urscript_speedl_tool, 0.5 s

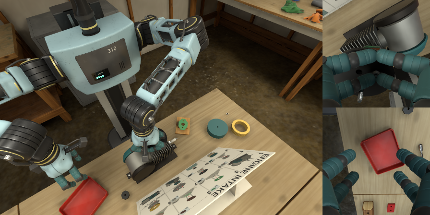R -309 507 151, 1 100 0, 55 0 -84, 54, tips 18 -35 131, 19 35 131, -19 34 131, -19 -35 131. L -80 542 238, 0 100 1, -100 0 -8, 0, tips 19 7 108, 19 -7 108, -19 -8 109, -19 8 109. Base. Camera 723, -5 79 61, 100 7 0

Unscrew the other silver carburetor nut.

speedl(in_tool([0.000, 0.000, 0.000, 0.00, 0.00, 0.00]), a=5) # right
rq_move(132) # right
set_thumb([0.000, 0.000, 0.000]) # right
set_index([0.000, 0.000, 0.000]) # right
set_middle([0.000, 0.000, 0.000]) # right
set_ring([0.000, 0.000, 0.000]) # right
speedl(in_tool([-0.007, 0.021, 0.001, 0.02, 0.00, 1.28]), a=5) # left
rq_move(239) # left
set_thumb([0.000, 0.013, 0.003]) # left
set_index([0.000, -0.012, 0.004]) # left
set_middle([0.000, -0.014, 0.004]) # left
set_ring([0.000, 0.012, 0.004]) # left
set_base([0.000, 0.000, 0.000])
